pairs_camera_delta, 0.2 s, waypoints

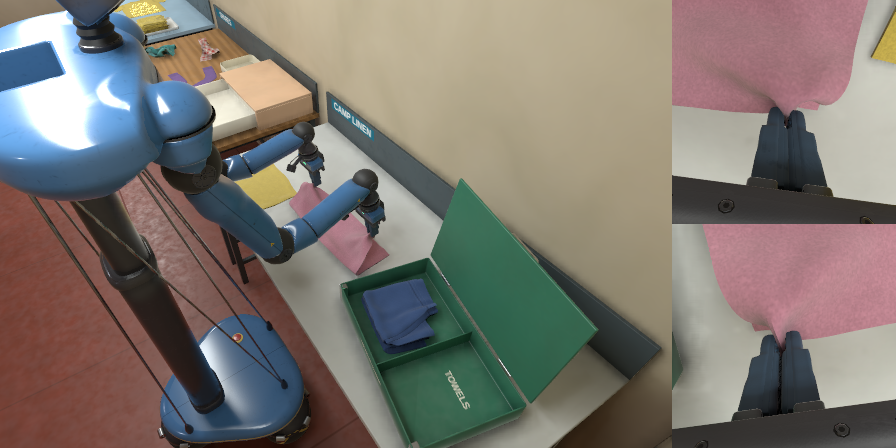R 120 22 1394, 16 64 75, -56 -56 61, 6. L -73 -159 1590, 16 64 75, -57 -56 60, 4. Base. Camera 1111, -4 -71 -70

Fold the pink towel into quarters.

R: position x=+2 y=+2 z=+4 rotation rx=+0.1 ry=+0.0 rz=+0.0 grip=+1 | L: position x=+2 y=+1 z=+4 rotation rx=+0.0 ry=+0.0 rz=+0.1 grip=-4 | base forward=+0 left=+0 turn_left=+0.0
